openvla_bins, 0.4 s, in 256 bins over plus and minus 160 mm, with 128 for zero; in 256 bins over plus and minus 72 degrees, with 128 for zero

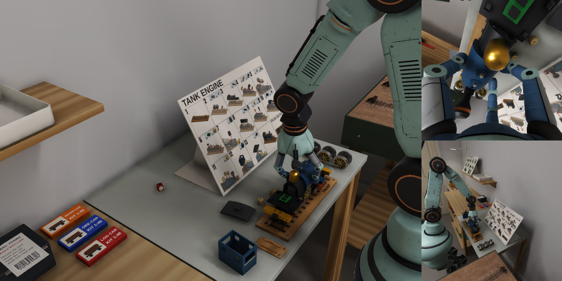R 229 83 1091, 15 75 65, -78 -30 54, 52, tips 0 -56 149, 18 14 146, -19 13 146. Base. Camera 744, -3 -85 -52

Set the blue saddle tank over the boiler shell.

128 128 128 128 128 128 193 128 107 126 159 144 128 98 145 128 128 128 128
